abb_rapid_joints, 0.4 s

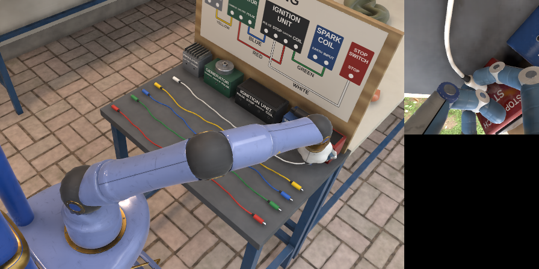R joints 61 51 48 76 -27 43 -24, 641 -292 20, 47 6 -88, 87 11 47, 19, tips 0 28 103, 11 5 132, -12 2 132. Torso joints 377. Base. Camera -163 -535 910, 52 44 -73, 69 -72 5
MoveAbsJ [60.9,51.4,48.5,75.9,-26.8,43.0,-24.3], vmax, fine, tool0;
g_MoveTo 19.1;
Set_thumb [0.0,28.2,102.8];
Set_index [11.4,4.5,132.1];
Set_middle [-12.1,1.8,132.4];
Set_torso [377.5];
Set_base [0.0,0.0,0.0];

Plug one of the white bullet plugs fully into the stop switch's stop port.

MoveAbsJ [64.4,51.3,50.8,79.3,-26.0,37.5,-26.5], vmax, fine, tool0;
g_MoveTo 4.1;
Set_thumb [0.0,28.0,102.0];
Set_index [4.9,3.6,128.7];
Set_middle [-4.8,2.1,128.3];
